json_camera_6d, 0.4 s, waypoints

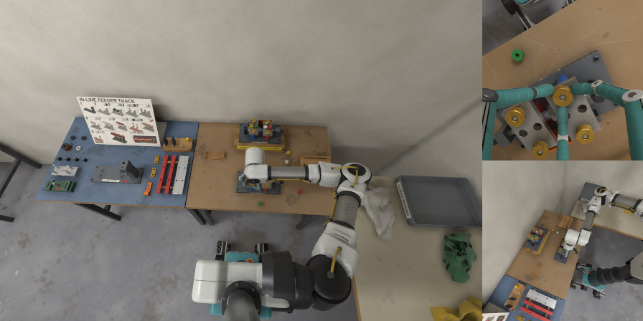R 57 122 1133, 0 45 89, -49 -78 40, 27, tips 0 -20 199, 17 10 199, -17 10 199. Base. Camera 1168, 0 -45 -89
{"arm": {"position": [0.057, 0.122, 1.133], "rotation": [-0.872, 0.437, -0.218, -0.489, -0.777, 0.396], "gripper": 0.027, "thumb": [0.000, -0.020, 0.199], "index": [0.017, 0.010, 0.199], "middle": [-0.017, 0.010, 0.199]}, "base": [0.000, 0.000, 0.000]}

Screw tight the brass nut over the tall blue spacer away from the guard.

{"arm": {"position": [0.057, 0.123, 1.133], "rotation": [-0.872, 0.437, -0.218, -0.489, -0.777, 0.397], "gripper": 0.035, "thumb": [0.000, -0.024, 0.199], "index": [0.021, 0.012, 0.199], "middle": [-0.020, 0.012, 0.199]}, "base": [0.000, 0.000, 0.000]}
